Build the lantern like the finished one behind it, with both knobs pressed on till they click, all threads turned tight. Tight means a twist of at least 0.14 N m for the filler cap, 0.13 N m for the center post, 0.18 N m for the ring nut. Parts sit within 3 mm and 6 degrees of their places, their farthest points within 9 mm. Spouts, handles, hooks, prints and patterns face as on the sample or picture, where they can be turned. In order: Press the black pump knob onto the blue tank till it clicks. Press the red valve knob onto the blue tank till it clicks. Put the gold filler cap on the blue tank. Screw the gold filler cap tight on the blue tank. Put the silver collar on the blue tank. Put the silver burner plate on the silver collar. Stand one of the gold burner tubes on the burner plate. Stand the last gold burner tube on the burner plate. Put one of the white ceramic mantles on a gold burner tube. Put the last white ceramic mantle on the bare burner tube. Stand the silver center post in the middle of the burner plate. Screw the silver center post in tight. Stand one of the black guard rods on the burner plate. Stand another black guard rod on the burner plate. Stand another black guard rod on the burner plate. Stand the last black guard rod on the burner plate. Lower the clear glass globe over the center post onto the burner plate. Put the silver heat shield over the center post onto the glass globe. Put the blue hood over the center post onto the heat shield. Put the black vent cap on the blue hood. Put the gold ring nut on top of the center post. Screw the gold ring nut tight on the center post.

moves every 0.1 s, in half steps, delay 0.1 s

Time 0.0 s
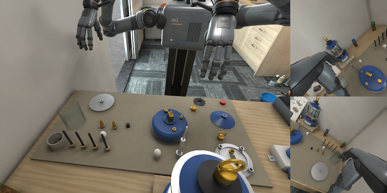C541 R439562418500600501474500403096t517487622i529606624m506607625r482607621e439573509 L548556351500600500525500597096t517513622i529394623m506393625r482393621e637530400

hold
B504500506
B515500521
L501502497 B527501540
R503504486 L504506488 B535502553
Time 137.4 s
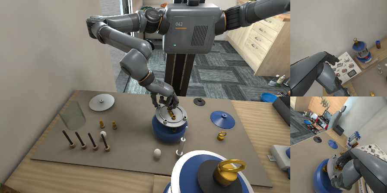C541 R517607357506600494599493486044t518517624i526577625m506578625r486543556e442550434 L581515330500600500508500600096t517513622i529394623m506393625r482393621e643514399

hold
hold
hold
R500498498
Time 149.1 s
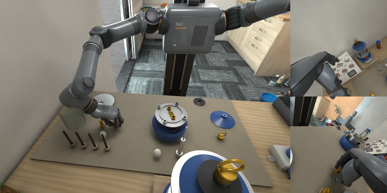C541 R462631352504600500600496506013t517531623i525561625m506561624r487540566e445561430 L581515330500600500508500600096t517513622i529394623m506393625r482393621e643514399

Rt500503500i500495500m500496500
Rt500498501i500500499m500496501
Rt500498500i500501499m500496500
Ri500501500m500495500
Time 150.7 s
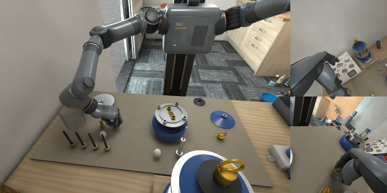C541 R462631352504600500600496506006t516534623i525559625m506553623r487541559e445561430 L581515330500600500508500600096t517513622i529394623m506393625r482393621e643514399

Rr500501499
R500490500
R500470502
R512454499
R530448497
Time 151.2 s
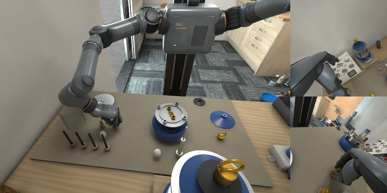C541 R462628352504600500600496506006t516534623i525559625m506553623r487542557e444560431 L581515329500600500508500600096t517513622i529394623m506393625r482393621e643514399

R554448494
R576450491
R588454488e504482491
R592454489e507482486
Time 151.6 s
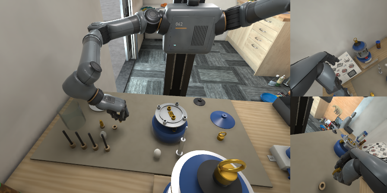C541 R472617351504600500600496506006t516534623i525559625m506553623r487542557e443556432 L581515330500600500508500600096t517513622i529394623m506393625r482393621e643514399

R592454489e510486481
R594454489
R592454489t502510497i499492497m500499499r500501499
R593452487
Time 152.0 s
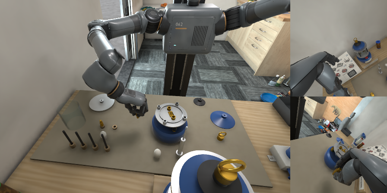C541 R492607348503600500600497506006t516534623i525559625m506553623r487542557e446553428 L581515330500600500508500600096t517513622i529394623m506393625r482393621e643515399

R593454487
R592454489e529486465
R588458490m500498500e529484465
R582468490e531490464
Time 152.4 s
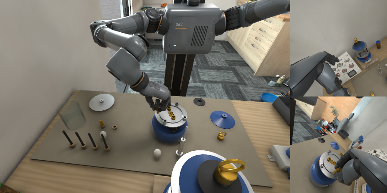C541 R513597345504600501600496506006t517534623i525559625m506553623r486543556e451551420 L581515330500600500508500600096t517513622i529394623m506393625r482393621e643514399

R562490494
R532516497t502511497i499491497
R510524498
R500514500
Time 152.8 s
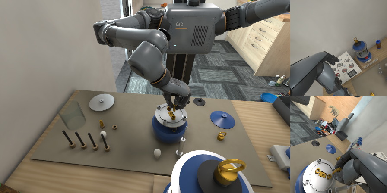C541 R526595344503600500600497506005t517534623i525559625m506553624r486543556e456551415 L581515330500600500508500600096t517513622i529394623m506393625r482393621e643515399

hold
hold
hold
hold
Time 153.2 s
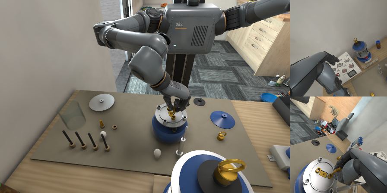C541 R526597344504600500600496506005t517534623i525559625m506553624r486543556e456552415 L581515330500600500508500600096t517513622i529394623m506393625r482393621e643515399

hold
hold
R498512498
R500522498502500502500
R500524498
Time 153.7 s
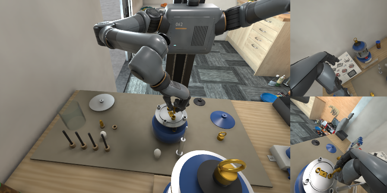C541 R526597343504600500600496506005t517534623i525559625m506553624r486543556e456552415 L581515330500600500508500600096t517513622i529394623m506393625r482393621e643515399

R500518498
R500516500
R500514500
R500508500
